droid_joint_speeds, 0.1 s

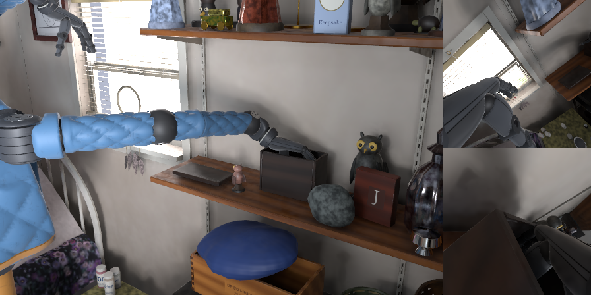R joints 91 37 -113 27 -124 59 -119, 636 -660 60, -8 -36 -93, 54 -80 27, 35, tips 17 20 124, 26 72 125, 6 73 124, -15 71 121. L joints 141 11 -84 88 104 -99 78, 366 -14 422, 0 0 -100, -100 0 0, 96, tips 17 13 122, 29 -106 124, 6 -107 125, -18 -107 121. Torso joints 663. Camera -473 -1193 563, 76 57 -32, 59 -81 -2

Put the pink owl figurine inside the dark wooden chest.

[0.12, -0.01, 0.02, -0.04, 0.03, 0.07, -0.14, 0.64, 0.000, 0.000, 0.000, 0.000, 0.000, 0.000, 0.000, 0.000, 0.000, -0.004, 0.012, 0.001, 0.00, 0.00, 0.00, 0.00, 0.00, 0.00, 0.00, 0.00, 0.000, 0.000, 0.000, 0.000, 0.000, 0.000, 0.000, 0.000, 0.000, 0.000, 0.000, 0.000, 0.000]
